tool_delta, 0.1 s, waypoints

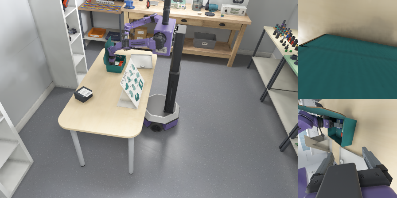R -224 1151 2284, -12 61 -78, -25 74 62, 91. L -329 1292 1975, 0 100 0, 15 0 99, 77. Base. Camera 1315, 4 66 75, 100 -6 0

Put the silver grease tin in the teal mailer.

R500500500500500500501 L497501409500500499501 B500500499
